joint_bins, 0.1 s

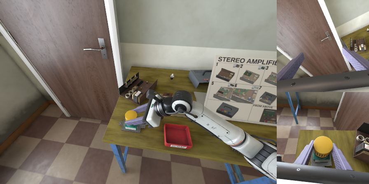R joints 26 37 -38 121 -125 66 -8, 453 -39 871, 36 63 -68, 87 -49 1, 55. L joints 36 78 39 139 -83 91 17, 360 305 1289, 92 -23 -33, -34 -88 -33, 128. Torso joints 343. Base. Head -11 43. Camera 152 -16 1318, 72 -14 -68, -19 -98 0

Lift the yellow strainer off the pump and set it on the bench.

135 128 130 131 132 135 133 91 128 128 128 128 128 128 128 255 128 128 128 128 128 128
